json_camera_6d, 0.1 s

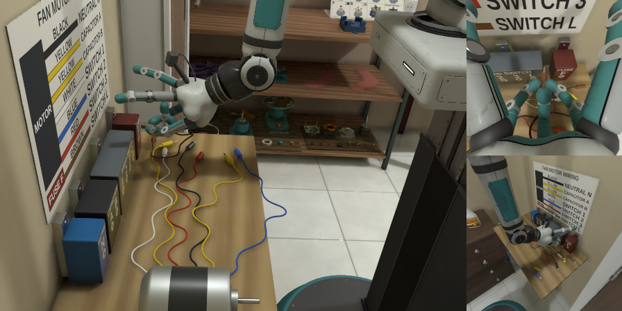R -170 -67 920, -86 39 32, 44 27 86, 83, tips 0 -119 127, 112 -36 129, 6 6 141, 12 -17 93, -13 -5 145. Base. Camera 556, 7 -84 -53
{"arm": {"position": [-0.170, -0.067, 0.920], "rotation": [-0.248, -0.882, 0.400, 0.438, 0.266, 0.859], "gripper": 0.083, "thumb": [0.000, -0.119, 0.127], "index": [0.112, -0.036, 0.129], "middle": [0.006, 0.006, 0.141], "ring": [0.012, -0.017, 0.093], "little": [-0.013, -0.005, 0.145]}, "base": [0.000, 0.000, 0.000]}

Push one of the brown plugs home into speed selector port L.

{"arm": {"position": [-0.196, -0.083, 0.938], "rotation": [-0.329, -0.872, 0.362, 0.380, 0.229, 0.896], "gripper": 0.068, "thumb": [0.000, -0.119, 0.127], "index": [0.112, -0.036, 0.129], "middle": [-0.002, 0.000, 0.136], "ring": [0.012, -0.017, 0.093], "little": [-0.003, 0.000, 0.139]}, "base": [0.000, 0.000, 0.000]}
